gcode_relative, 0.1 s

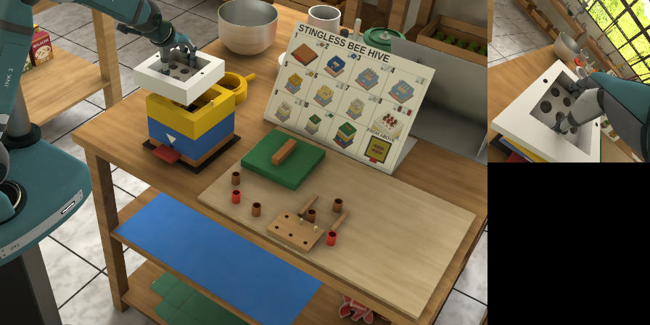R 40 594 231, 1 2 -100, -3 100 2, 87, tips 13 1 126, 22 105 124, 4 99 128. Base. Camera 904 -393 1053, -41 63 -66, 82 57 4

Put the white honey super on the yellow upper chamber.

G91 G1 X0.0 Y0.0 Z0.0 A0.0 B0.0 C0.0 S96.0
